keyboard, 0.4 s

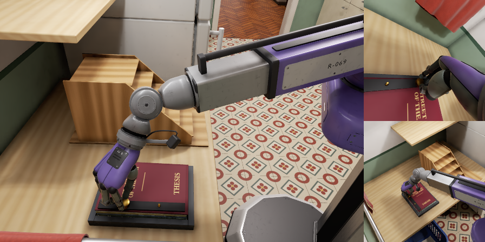R -113 511 354, 1 100 0, -57 1 -82, 8, tips 11 36 120, 24 62 123, 5 56 120, -9 31 76, -17 31 67. Base. Camera 576, 3 62 79, 100 -4 0

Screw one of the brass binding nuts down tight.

> f2 w1 e36 x8 thumb -1 0 0 middle 0 -1 1 ring 0 -1 -4 little 1 -1 -5
